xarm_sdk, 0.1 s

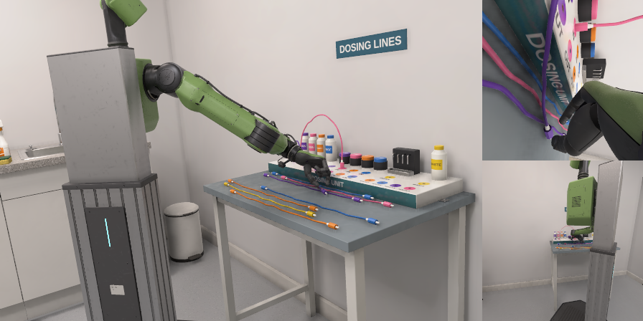R 236 -613 835, -71 -30 -63, 36 -93 3, 11, tips 15 28 124, 15 66 125, 6 44 74, -10 40 66. Base. Camera -1178 -694 1220, 95 25 -19, 23 -97 -9
arm.set_servo_cartesian([236.1, -612.8, 835.5, 177.5, 50.6, 19.3])
arm.set_gripper_position(101)
arm.move_thumb(15.3, 28.2, 124.0)
arm.move_index(15.1, 65.6, 125.5)
arm.move_middle(6.4, 43.6, 74.3)
arm.move_ring(-10.2, 40.1, 65.7)
base.move(0.0, 0.0, 0.0)

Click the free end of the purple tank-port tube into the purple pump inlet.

arm.set_servo_cartesian([234.5, -613.6, 830.7, 177.6, 50.4, 20.0])
arm.set_gripper_position(100)
arm.move_thumb(15.2, 27.7, 124.4)
arm.move_index(14.8, 65.7, 125.4)
arm.move_middle(6.3, 43.9, 73.7)
arm.move_ring(-10.2, 40.0, 65.8)
